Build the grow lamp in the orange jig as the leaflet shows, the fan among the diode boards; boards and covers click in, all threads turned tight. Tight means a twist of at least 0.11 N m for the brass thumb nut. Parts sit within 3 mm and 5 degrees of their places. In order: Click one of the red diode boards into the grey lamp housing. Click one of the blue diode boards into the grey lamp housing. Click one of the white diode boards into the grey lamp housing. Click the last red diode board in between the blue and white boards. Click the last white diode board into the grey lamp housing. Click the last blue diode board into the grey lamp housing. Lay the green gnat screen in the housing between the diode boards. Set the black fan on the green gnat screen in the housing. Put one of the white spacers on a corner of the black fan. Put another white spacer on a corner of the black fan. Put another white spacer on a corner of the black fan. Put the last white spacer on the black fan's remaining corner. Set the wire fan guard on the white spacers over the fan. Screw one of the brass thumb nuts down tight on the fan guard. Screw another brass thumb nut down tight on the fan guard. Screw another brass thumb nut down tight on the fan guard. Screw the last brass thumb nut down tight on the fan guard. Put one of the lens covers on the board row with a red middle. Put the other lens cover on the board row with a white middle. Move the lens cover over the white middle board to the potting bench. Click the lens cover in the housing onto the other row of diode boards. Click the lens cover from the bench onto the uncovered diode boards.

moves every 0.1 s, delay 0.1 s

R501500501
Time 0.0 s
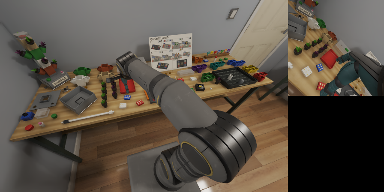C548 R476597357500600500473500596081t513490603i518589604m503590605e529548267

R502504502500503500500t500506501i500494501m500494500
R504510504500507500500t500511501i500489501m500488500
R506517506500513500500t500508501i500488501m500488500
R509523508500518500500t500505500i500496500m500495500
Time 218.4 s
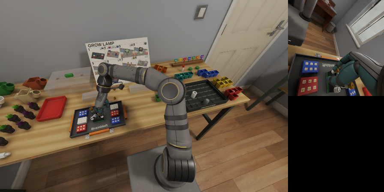C548 R448620329500600500457500410013t513520605i513553605m505537562e525567317

R484499511i499507501
R487499521i498506501
R496500523
R507501517i499495499
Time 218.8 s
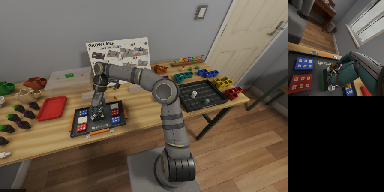C548 R443619334500600500457500410019t513520605i512565606m505537562e520571320

R515500503i501494499
R517500489i501494499
R512499479
R504500475
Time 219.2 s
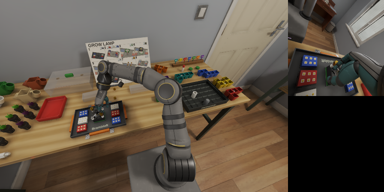C548 R448619333500600500456500410012t513520605i513552604m505537562e524569318

R493500483
R485500496i499508502
R484499511i499508502
R486500521i498508501
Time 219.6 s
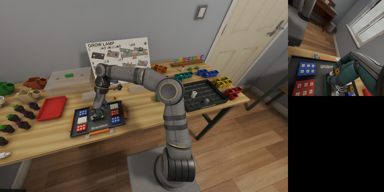C548 R446619329500600500457500410015t513520605i514558605m505537562e523568318

R496501523
R507500517i499495499
R515499503i500494500
R517499489i501494500
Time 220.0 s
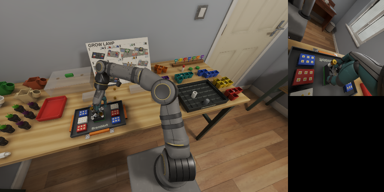C548 R446619336500600500457500410018t513520605i511563606m505537562e521571320

R512500479i501494500
R504500475
R493500484i500505501
R485500496i499507501
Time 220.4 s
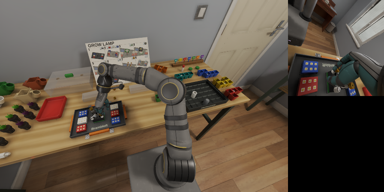C548 R448619329500600500457500410013t513520605i513553605m505537562e525567317

R483500511i499508501
R485500521i498508501
R496500524
R508500517i499495499
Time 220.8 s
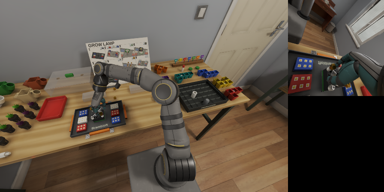C548 R443619333500600500457500410019t513520605i512566606m505537562e521570319

R515499502i500495499
R516499489i501495499
R512500479i501496499e517488492
R504500475
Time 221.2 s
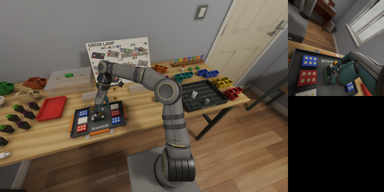C548 R448619333500600500456500410013t513520605i513553604m505537562e524568318

R493501481i500506501
R485500489i499508502
R487500496i499508502
Ri498507502
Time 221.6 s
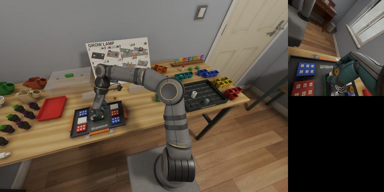C548 R445619328500600500457500410015t513520605i513559605m505537562e523568318

R498500500i499502501
Ri500499500
Ri501497499
R500499501
R497499504
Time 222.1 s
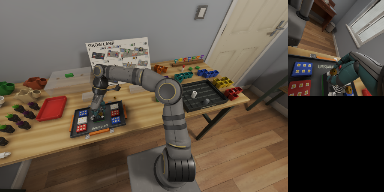C548 R444620328500600500457500410016t513520605i513559605m505537562e523568318

R495499508
R495500515
R499499520i499499500
R505499521
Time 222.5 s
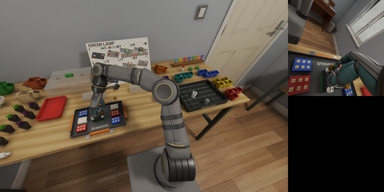C548 R443619333500600500457500410016t513520605i513560605m505537562e520571320

R512499516
R516500502
R516500488
R510500478
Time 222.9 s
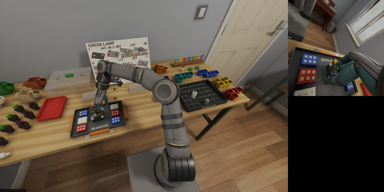C548 R447619335500600500457500410014t513520605i512556605m505537562e523570319

R502500475i500503501
R492500482i500507502
R484500494i499510502
R483500511i499509501
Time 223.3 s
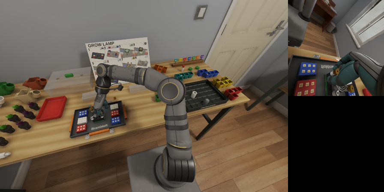C548 R446619329500600500457500410015t513520605i513558606m505537562e524568318

R489500523i499505500
R500500524
R509499517i500498500
R516499503i500497500
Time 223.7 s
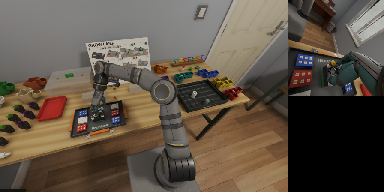C548 R444619336500600500457500410018t513520605i512563606m505537562e520572321

R517499489i500496500
R511500477i501496500
R503501472
R493501479i500507501
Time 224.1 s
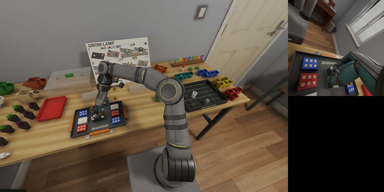C548 R448619331500600500456500410012t513520605i514551604m505537562e525567317

R485500489i499510502
R487500497i499507501
Ri500502500
Ri500499500
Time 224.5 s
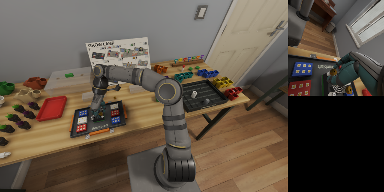C548 R444620328500600500457500410016t513520605i513561606m505537562e523568318

hold
hold
R500500500500496500500t500505500i500494500
R499502500500494500500i500493500
R499502500500493500500t500505500i500493499
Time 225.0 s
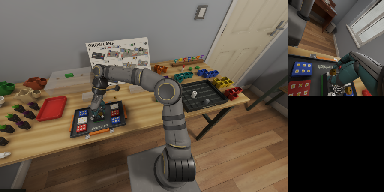C548 R444620328500600500460500408011t513523605i513556606m505537562e521569318

R500502500500495500500t500504500i500492499
Rt500504500i500498499
Rt500504500
Rt500501499i501497499
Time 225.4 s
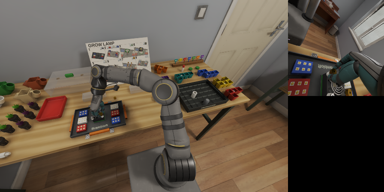C548 R444620328500600500464500407006t513527605i513553605m505537562e520570319

Rt501514495i503483494m500500499
Rt503527487i506470485m500500497
Rt505535480i508463477
Rm500500497
Rm500500497
R501499501500504500500
R501499501500508500500m500500497
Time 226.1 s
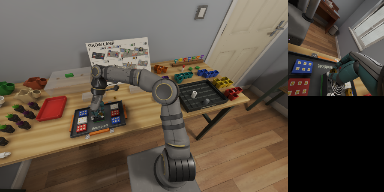C548 R444620328500600500463500407003t513529604i513551605m505537558e521570319

R501499501500511500500
R501499501500512500500
R500499500500514500500m500500498
R500499500500515500500
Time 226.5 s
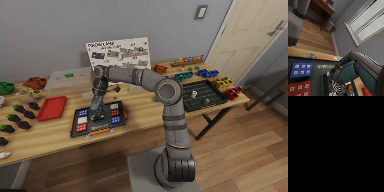C548 R444620328500600500452500412003t511529604i513551605m505537556e523568317

R501499500500512500500
R501499501500508501500t508535480i507466478m500500498
R500499501501506501500
R500499501500506500500
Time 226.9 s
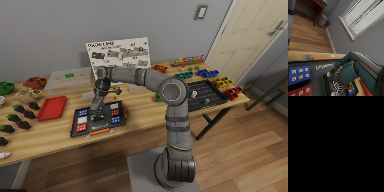C548 R444620328499600500439500420003t509529603i514550605m505537553e526564314

R500499501500506500500
R500499501500506500500t511535480
R500499501500509500500
R500499501500512500500
